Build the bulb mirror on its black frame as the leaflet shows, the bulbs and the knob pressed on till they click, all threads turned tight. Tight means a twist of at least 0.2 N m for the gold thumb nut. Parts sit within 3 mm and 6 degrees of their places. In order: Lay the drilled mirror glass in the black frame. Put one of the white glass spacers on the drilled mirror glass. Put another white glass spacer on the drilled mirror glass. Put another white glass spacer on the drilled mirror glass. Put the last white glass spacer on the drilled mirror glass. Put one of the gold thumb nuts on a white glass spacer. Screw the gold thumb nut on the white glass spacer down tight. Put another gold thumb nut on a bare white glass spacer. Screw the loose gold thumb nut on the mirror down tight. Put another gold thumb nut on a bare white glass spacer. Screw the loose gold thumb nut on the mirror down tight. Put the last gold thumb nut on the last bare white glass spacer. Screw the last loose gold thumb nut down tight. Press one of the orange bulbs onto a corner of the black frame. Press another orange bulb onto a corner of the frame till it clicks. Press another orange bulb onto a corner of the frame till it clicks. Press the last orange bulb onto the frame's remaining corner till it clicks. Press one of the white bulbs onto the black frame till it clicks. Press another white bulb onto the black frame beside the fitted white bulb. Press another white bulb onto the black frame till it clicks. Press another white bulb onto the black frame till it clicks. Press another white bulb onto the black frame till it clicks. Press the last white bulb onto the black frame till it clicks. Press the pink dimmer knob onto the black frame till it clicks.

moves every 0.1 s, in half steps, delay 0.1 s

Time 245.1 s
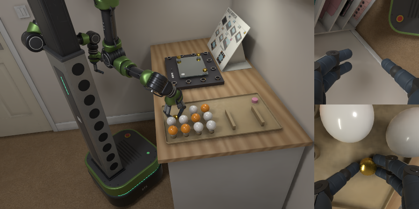C538 R501698474500600500408500460020t500481646i512517647m488519647e428636531 L388693609530592526430539440045t500532645i512469647m488470647e320611553

Rt500509496i500494497m500494497
Rt500513494i500491496m500492496
Rt500510496i500493497m500493497
hold
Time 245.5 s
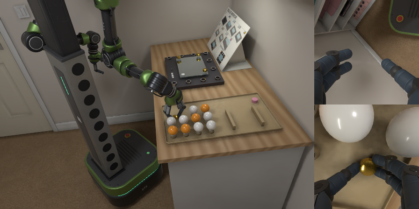C538 R501699474500600500408500460018t500483645i512517646m488518647e428636531 L388693609530592526430539440045t500532645i512469647m488470647e320611553

Rt500508498i500492498m500492498
hold
hold
R500468500t500509497i500492497m500492497
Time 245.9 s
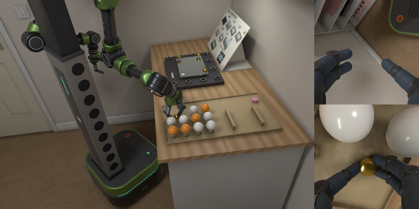C538 R501699474500600500408500460018t500483645i512517647m488518647e428636531 L388693609530592526430539440045t500532645i512469647m488470647e320611553

R502436502500498500500
R515404506500492500500t500510496m500492497
R534394513500484500500
R573414526500470500500
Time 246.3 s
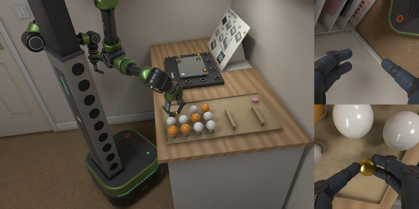C538 R501691474500600500409500459017t500483645i512516646m488518646e428636531 L388693609530592526430539440045t500532645i512469647m488470647e320611553

R611444542500454500500
R641472561500438500500
R655488578500428500500
R652496600502422500500
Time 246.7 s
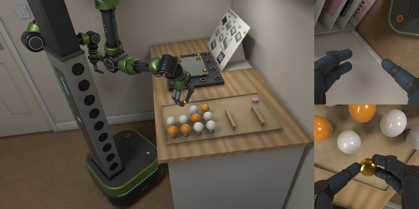C538 R515680479500600499420499441017t500483645i512517646m488518646e434638521 L388693609530592526430539440045t500532645i512469647m488470647e320611553

R638498622502418500500
R614498645502418500500
R590498661502416500500
R557498675502416500500
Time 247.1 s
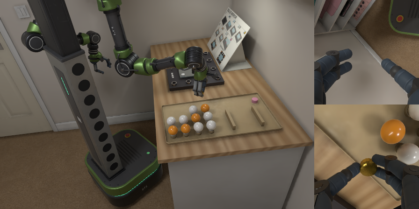C538 R538680496499600499451499413017t500483645i512517646m488518646e450639511 L388693609529592526430539440045t500532645i512469647m488470647e320611553

R526498684504414500500
R491500684504414500500
R461500681504414500500
R427500669502414500500
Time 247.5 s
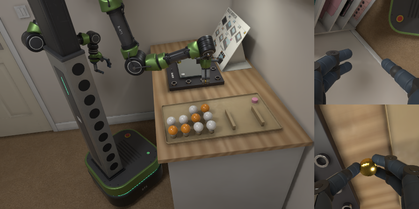C538 R544679524499600499495499400017t500483645i512517646m488518646e459638512 L388693609529592526430539440045t500532645i512469647m488470647e320611553

R400500656502416500500
R381500633502420500500
R379502613502428500500
R400512583502444502500
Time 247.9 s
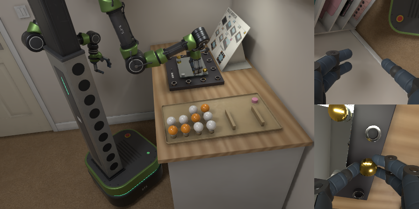C538 R530679551500600499544499410017t500483645i512517646m488518646e454639515 L388693610529592526430539440045t500532645i512469647m488470647e320611553

R428522556502460502500
R457522531
hold
hold
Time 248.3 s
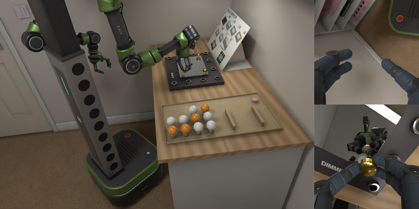C538 R519682560501600499562499421017t500483645i512517646m488518646e450639515 L388693610530592525430539440045t500532645i512469647m488470647e320611553

R496502502
hold
hold
hold
hold
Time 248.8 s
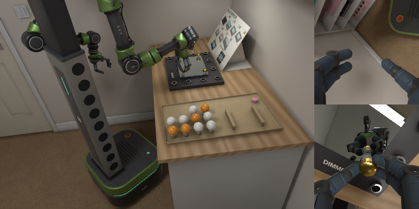C538 R518683561500600500563500422017t500483645i512517646m488518646e450639515 L388693609529592525430539440045t500532645i512469647m488470647e320611553

R498502498
R498506498
R496510498t500508497i500491497m500491497
R496514498
R496514498
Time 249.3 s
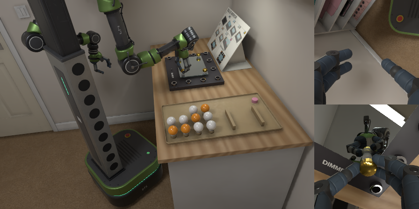C538 R517684561500600500563500422017t500483645i512516646m488518646e449639515 L388693609529592525430539440045t500532645i512469647m488470647e320611553

R498514498
R500514500
R500512500
hold
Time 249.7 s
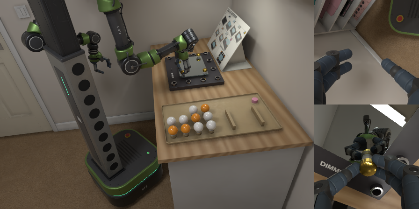C538 R517686560500600500563500422017t500483645i512516646m488518646e449639515 L388693609529592525430539440045t500532645i512469647m488470647e320611553

hold
R500498500
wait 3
R498500500
hold
R498500500502514500500
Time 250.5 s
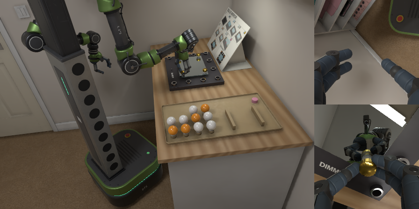C538 R517686560500600500563500422017t500483645i512516646m488517646e449639515 L388693609529592526430539440045t500532645i512469647m488470647e320611553

R500500500502550500500
R500500500502586502500
R500500500502612502500
R500498500502608502500t500506499i500496499m500495499
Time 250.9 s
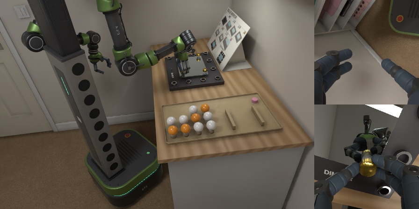C538 R518686560500600500531500405017t500483645i512516646m488517646e444639512 L388693609529592525430539440045t500532645i512469647m488470647e320611553

R500498500502576500500t500501500i500499500m500499500
Rt500499500i500501500m500501500
Rt500498500i500502500m500502500
Rt500497500i500504500m500503500
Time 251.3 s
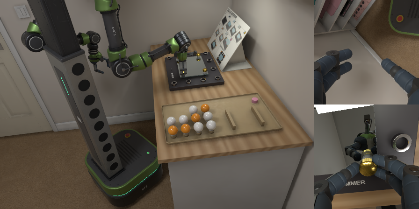C538 R518686560500600501500501400020t500481645i512517646m488519646e439639510 L388693609530592526430539440045t500532645i512469647m488470647e320611553

Rt500494500i500507500m500506500
R498500500500502500500t500486500i500517500m500514500
Ri500514500
R500500500m500509500
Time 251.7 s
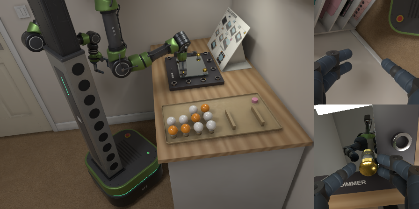C538 R517686561499600501498501400044t500469646i512530647m488530647e438639510 L388693609530592525430539440045t500532645i512469647m488470647e320611553

Rt500496500i500503500
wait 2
R499498494
R500496480
R499494472
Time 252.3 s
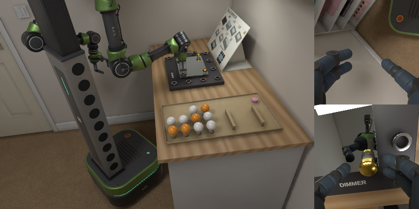C538 R518686560500600501498501400051t500466646i512533647m488533647e438639510 L388693609530592525430539440045t500532645i512469647m488470647e320611553

R499494476
hold
hold
hold
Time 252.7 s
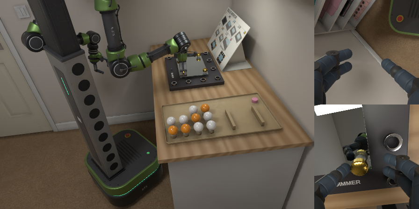C538 R518685557500600501498501400051t500465646i512533647m488533647e437639510 L388693609530592526430539440045t500532645i512469647m488470647e320611553

hold
R521500490
R538500476
R536500458
R516500442
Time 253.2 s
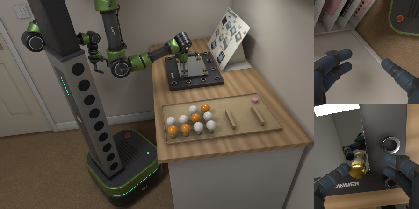C538 R521685555500600501498501400053t500464646i512533647m488533647e440639511 L388693610530592525430539440045t500532645i512469647m488470647e320611553

R486500441t500502499
R459500452t500503499
R444498480
R437498509t500502500
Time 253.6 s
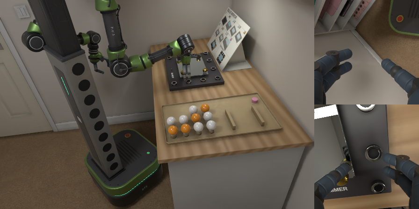C538 R520686546500600501497501400050t500466645i512533647m488533647e434639511 L388693609529592525430539440045t500532645i512469647m488470647e320611553

R452498537
R476500555t500497501
R508500557
R537500548t500492501
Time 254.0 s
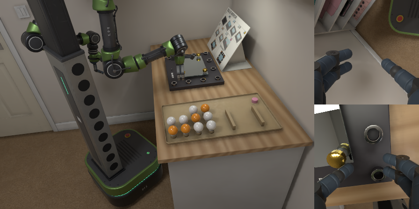C538 R513685550500600501498501400044t500472644i512533647m488533647e431638509 L387693609530592526430539440045t500532645i512469647m488470647e320611553

R559500524t500490502
R570500497t500492501
R551502464
R524502445t500502500
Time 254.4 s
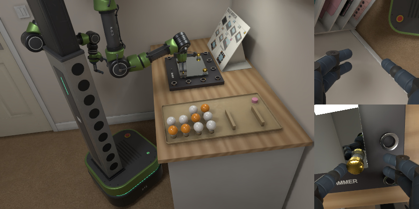C538 R519685555500600501499501400056t500461646i512533647m488533647e438639511 L387693610530592525430539440045t500532645i512469647m488470647e320611553

R490498443t500503500
R461498454t500505500
R444498480t500506499
R435500509t500505499
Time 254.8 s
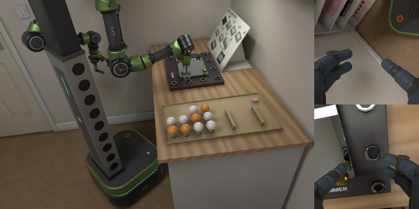C538 R520685546500600501497501400052t500464646i512533647m488533647e434639511 L388693609529592526430539440045t500532645i512469647m488470647e320611553

R452498539
R474500557t500498500
R508500557t500496501
R535500549t500493501
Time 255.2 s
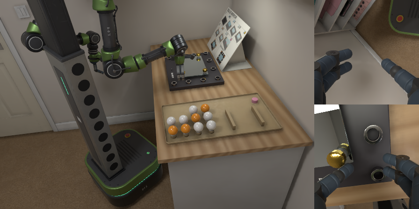C538 R512685551499600501498501400044t500472644i512533647m488533647e431638509 L387693609530592526430539440045t500532645i512469647m488470647e320611553

R557500524t500491501
R570498497t500492501
R553502466
R526502445
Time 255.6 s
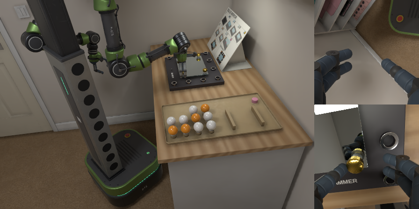C538 R520685555499600501499501400056t500460646i512533647m488533647e439639511 L388693610530592525430539440045t500532645i512469647m488470647e320611553

R490500443t500504500
R461498454t500505500
R444498480t500506500
R435500509t500504500
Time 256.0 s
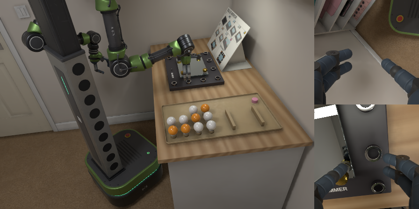C538 R521685547500600501497501400054t500462646i512533647m488533647e437639511 L388693609529592526430539440045t500532645i512469647m488470647e320611553

R452498539
R476500557
R510500557
R537500548t500494500
